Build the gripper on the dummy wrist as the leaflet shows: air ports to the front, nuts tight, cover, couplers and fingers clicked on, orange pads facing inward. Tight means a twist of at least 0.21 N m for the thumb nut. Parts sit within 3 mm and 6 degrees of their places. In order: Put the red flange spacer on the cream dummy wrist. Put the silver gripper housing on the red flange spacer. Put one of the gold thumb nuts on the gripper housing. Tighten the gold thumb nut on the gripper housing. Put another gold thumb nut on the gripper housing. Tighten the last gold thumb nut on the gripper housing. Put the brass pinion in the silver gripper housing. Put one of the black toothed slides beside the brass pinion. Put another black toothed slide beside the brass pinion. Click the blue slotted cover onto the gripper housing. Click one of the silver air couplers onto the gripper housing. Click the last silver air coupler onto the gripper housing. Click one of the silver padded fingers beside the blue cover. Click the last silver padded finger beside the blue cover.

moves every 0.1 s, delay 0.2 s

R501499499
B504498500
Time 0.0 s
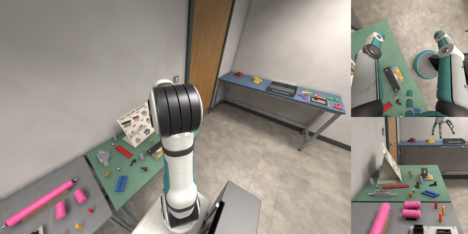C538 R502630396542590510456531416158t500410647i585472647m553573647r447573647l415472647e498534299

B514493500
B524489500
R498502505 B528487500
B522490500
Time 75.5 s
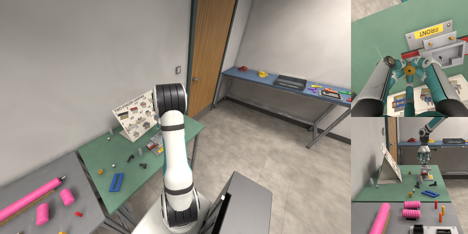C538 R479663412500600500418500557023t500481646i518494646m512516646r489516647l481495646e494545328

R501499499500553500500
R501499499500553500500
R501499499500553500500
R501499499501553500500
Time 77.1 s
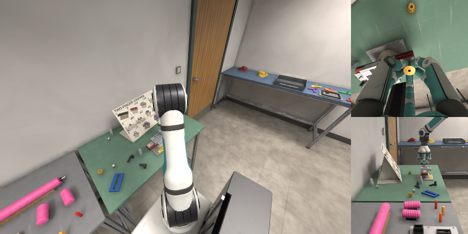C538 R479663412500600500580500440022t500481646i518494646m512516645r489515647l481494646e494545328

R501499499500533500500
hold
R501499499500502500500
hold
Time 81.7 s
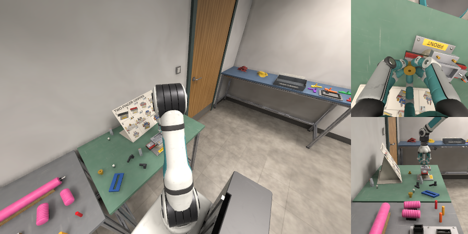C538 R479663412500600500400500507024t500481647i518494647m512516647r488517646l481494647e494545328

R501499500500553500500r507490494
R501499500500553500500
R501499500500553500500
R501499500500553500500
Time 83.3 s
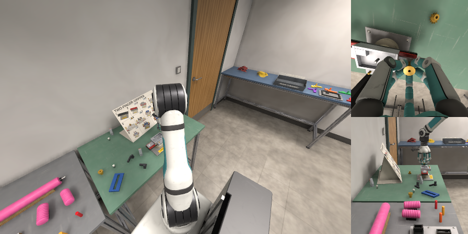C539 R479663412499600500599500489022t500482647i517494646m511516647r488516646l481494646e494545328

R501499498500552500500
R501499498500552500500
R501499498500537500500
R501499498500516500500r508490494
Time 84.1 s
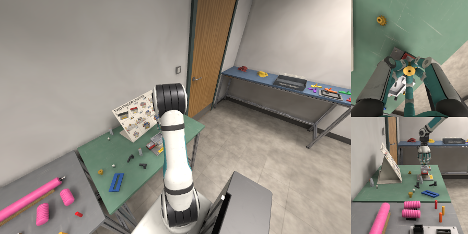C539 R479663412500600500542500409023t500481647i517494646m512516647r488516646l481494646e494545328

R501499499500496500500t500500499i500500499m500501500r499500500l500499500
R501499499500493500500t500499500i501500500
R500499499500489500500r500501500l499500500
R500499499500475500500t500499500i501500500m501501500r500501500
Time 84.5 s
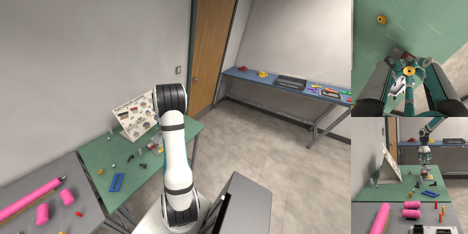C538 R479663412500600500547500412025t500480647i519494646m512517647r486516646l480492647e494545328

R501500498500459500500t500499500i502499500m502501500r500502500l498500500
R501499498500450500500t500497499i504498499m503503499r499504499l497499499
R500499499500448500500t500497499r499503499
R500499499500447500500t500497499i502499500m501502500r499501500
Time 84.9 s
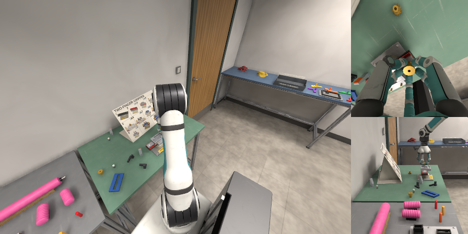C538 R479663412500600500586500448029t500478647i521493646m513518647r486518646l478492647e494545328

R501499499500447500500l500500501
R501499499500447501500
R501499499500447501500t500500501
R501499499500447500500l500501500
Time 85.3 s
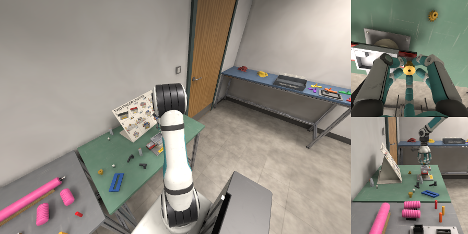C538 R479663412500600500597500525034t500475646i523492646m515520647r485520646l477492647e494545328

R500499499500447500500
R500499499500448500500
R500499499500448500500
R501499499500447500500
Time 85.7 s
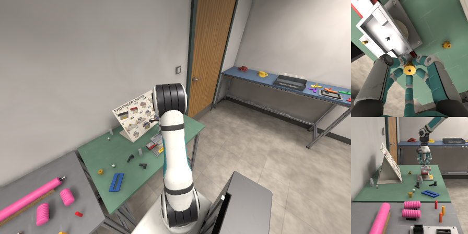C538 R479663412500600500550500586034t500475647i523492646m515520647r485519646l477493647e494545328

R501499500500447500500
R501499500500447500500
R500499499500447500500
R500499498500448500500
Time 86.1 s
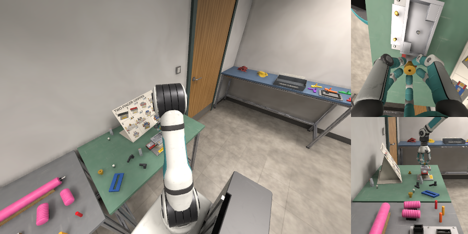C538 R479663412500600500473500596034t500475647i523492646m515520647r485519646l477493647e494545328

R500499499500448500500
R501499499500447500500
R501499499500447500500
R501499499500447500500
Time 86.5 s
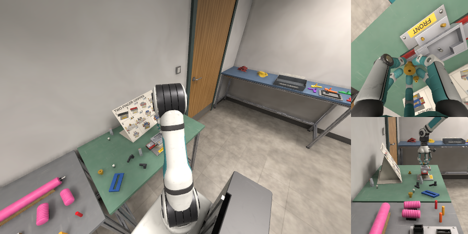C538 R479663412500600500413500549034t500475647i523492646m515520647r485519646l477493647e494545328

R500499499500447500500
R500499499500448500500
R500499499500461500500
R501499499500482500500
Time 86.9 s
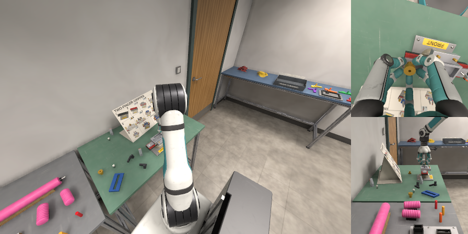C538 R479663412500600500404500472033t500475647i523492646m515520647r485519646l477493647e494545328

hold
hold
Rt500501499r500501500l501500500
R500499499500502500500t500505499i497501500m498497500r502498500l504501500
R500499499500504500500t500506500i496502500m497496500r503497500l505501500
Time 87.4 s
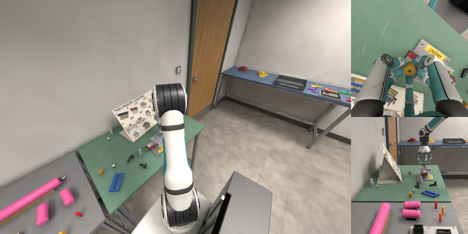C538 R479663412500600500410500457033t500475647i523492646m515520647r485519646l477493647e494545328

R501499499500508500500i496502500m497496500l505502500
R501499499500514500500t500504500i495502500m497496500r503497500l505502500
R501499499500529500500t500499500m500499500r503496501l501500500
R500500499500545500500t500504498i495502498m496495497r502496498l506501497
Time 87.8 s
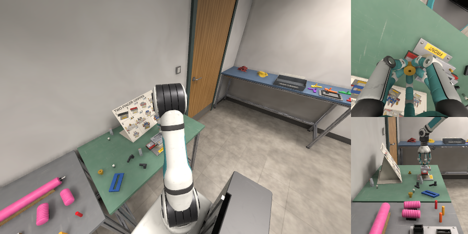C538 R479663412500600500405500469026t500481647i519494647m513517647r488518647l480494648e494545328

R500500499500552500500t500508496i491503494m493491494r505492495l511502494
R501500499501553500500t500511494i487505491m490488491r507489491l516504491
R501499499501553500500t500510495m491489493r507489493l515504492
R500499499500552500500r506489493
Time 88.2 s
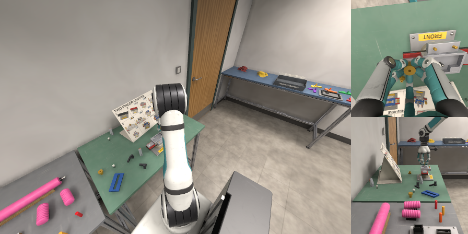C538 R479664412500600500408500540023t500482646i518493646m512516646r489516646l482495647e494545328

R500498500500552500500i488506494
R501498500500553500500
R501498500500553500500
R501498500501553500500
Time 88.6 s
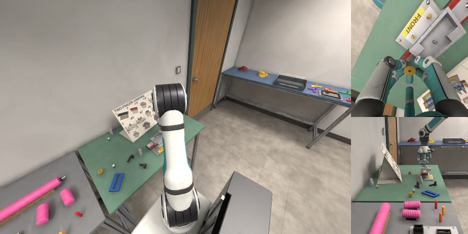C538 R479664412500600500464500593023t500482646i518494646m512516646r489516646l482494647e494545328

R501499500501553500500
R501498500500553500500
R501498500500553500500
R501499500501553500500
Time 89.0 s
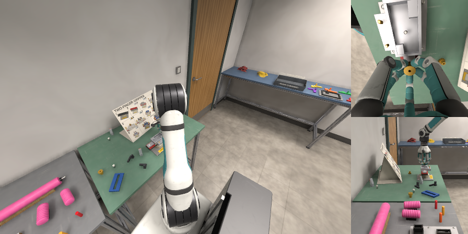C538 R479664412500600499541500591023t500482646i518494646m512516646r489516646l482494647e494545329

R501498500501553500500
R501498500500553500500
R502498500500553500500
R502498499500553500500
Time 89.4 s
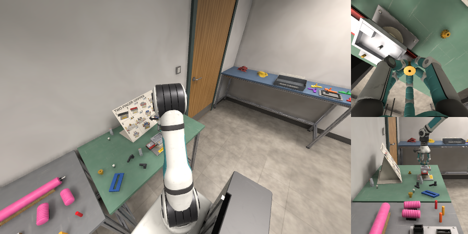C538 R479664412500600499594500535022t500482646i518494646m512516646r489516646l482494647e494546328

R502498499501553500500
R502498499500553499500i488507493r505489494
R501498499500552499500
R501498499500552500500
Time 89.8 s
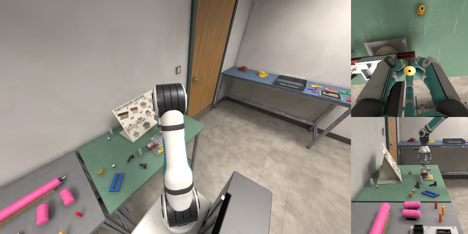C539 R479664412500600500586500449022t500482646i518494646m511516646r488516646l482494647e494545328

R502498499500551500500
R501498499500533500500
R501498499500512500500
hold
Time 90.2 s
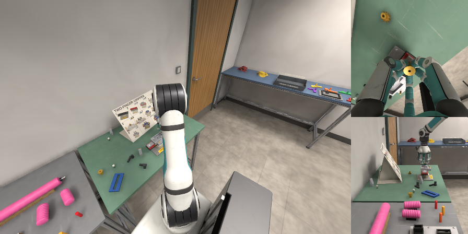C539 R479664412500600500544500410023t500482646i518494646m511516646r488516646l482494647e494545328

hold
R501498499500498499500t500505498i493503497m496494497r504494497l508503496
R501498499500496500500t500501500i499500500m500499500r500499500l501500500
R501498498500492500500t500499500i501500500m501500500r500501500l499500500
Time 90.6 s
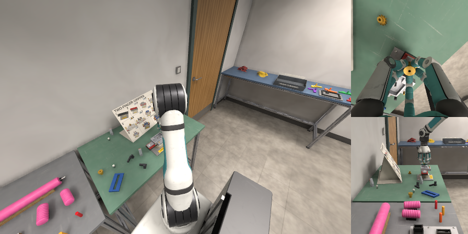C539 R479664412500600500543500410023t500482646i518494646m511516646r488516646l482494647e494545328

R501499498500486500500m501500500
R501499499500471500500t500499499i501500499m501501499r500501499l500500499
R501499499500456500500l500500499
R500499499500448500500t500497499i503499500m502503500r498503500l497500499
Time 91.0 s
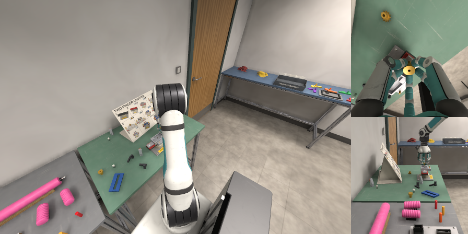C539 R479663412500600500564500424026t500479647i519494646m512517647r487517646l479492648e494545328

R500499499500447500500r498503500
R501499499500447500500r499501500
R501499499500447500500
R500499499500447501500i501499500r501500500
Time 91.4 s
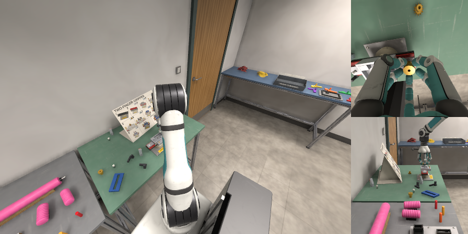C538 R479663412500600500600500491032t500476646i522493646m514520647r485519646l477492647e494545328

R500499499500448501500t500499501
R501499499500448500500r500501501
R501499499500447500500
R500499499500447500500
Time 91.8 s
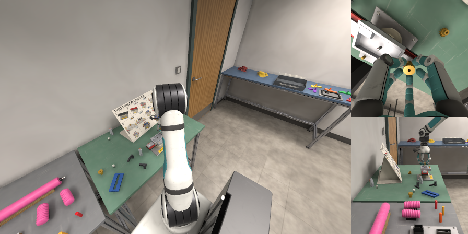C538 R479663412500600500576500565033t500475647i523493646m514520647r486520646l477492647e494545328

R501499499500447500500
R501499499500447500500
R501499499500448500500
R500499499500448500500
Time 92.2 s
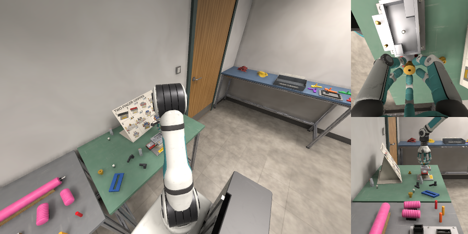C538 R479663412500600500507500600034t500475647i523492646m514520647r485520647l477492647e494545328

R500499499500447500500
R500499499500447500500
R501499499500447500500
R501499499500447500500
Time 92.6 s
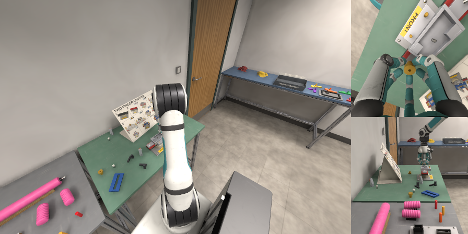C538 R479663412500600500434500575034t500475647i523492646m514520647r485520647l477492647e494545328

R501499499500447500500
R500499499500448500500
R500499499500448500500
R500499499500449500500
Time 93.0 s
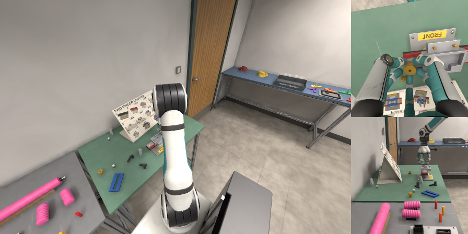C538 R479663412500600500400500506034t500475647i523492646m514520647r485520647l477492647e494545328

R501499499500467500500
R501499499500488500500
hold
hold
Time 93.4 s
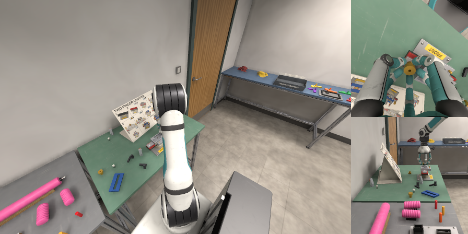C538 R479663412500600500409500458034t500475647i523492646m514520647r485520647l477492647e494545328

R500499499500502500500t500504500i497501500m498497500r502497500l503501500
R500499499500504500500t500506500i496502500m497495500r503496500l505502500
R500499499500508500500t500506500i496502500r503495500
R501499499500514500500t500506500i495502500m497495500r504495500l505502500
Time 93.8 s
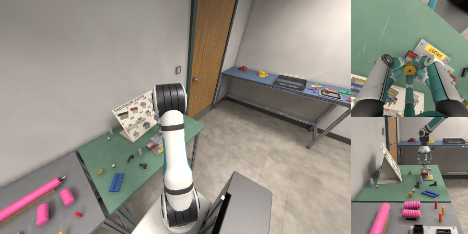C538 R479663412500600500408500460028t500478647i521493647m513518647r486518647l479493647e494545328

R501500499500529500500t500501500i499500500m500499500r501499500l505502500
R501500499501544500500t500507497i492503496m494492495r506492495l508502496
R500500499501551500500t500513492i483506490m488485489r510485489l516504490
R500500499500552500500t500517489i477508485m484480484r513480484l521506485
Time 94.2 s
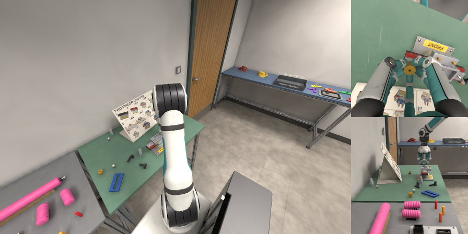C538 R479663412500600500401500510023t500481647i519493647m512516647r489517647l482495647e494545328

R501499499500552500500t500516490i478508486m485481485r513481486
R501498499500552500500m485482486l520506488
R500498499500552500500l519506488
R500498499501553500500i479507487
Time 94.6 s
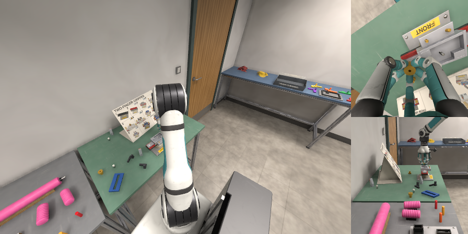C539 R479664412500600500429500571022t500482646i518494646m512515646r489516646l483494646e494545328

R500498499501553500500
R501498499500552500500
R501498499500552500500
R501498499501552500500
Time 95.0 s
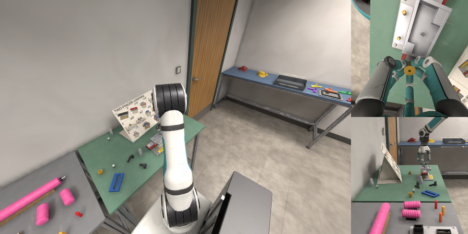C538 R479664412500600500500500600022t500482646i518494646m511515646r489516646l483494646e494545328

R501498499501552500500
R501498500500552500500
R501498500500552500500
R501498499500553500500i479508487r511481487
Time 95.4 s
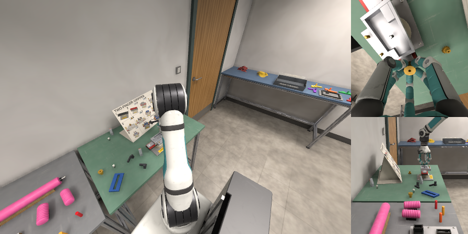C538 R479664412500600500571500571022t500482646i518494646m512515646r489516646l483494646e494545328

R501498499500553500500
R501498500500552500500t500514493i482507489m487484489r510483490l517505490
R501498499500552500500t500515491i480508487m485484487r511483488l519505488
R501498499500549500500t500516491i479509487m484483486r512482487l520505488
